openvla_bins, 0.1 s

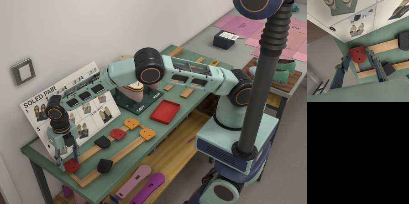R -334 237 1262, -1 78 62, 70 -44 56, 56. Base. Camera 1006, 0 -78 -62

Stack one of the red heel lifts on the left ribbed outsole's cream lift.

128 124 126 128 128 128 89 128 128 128
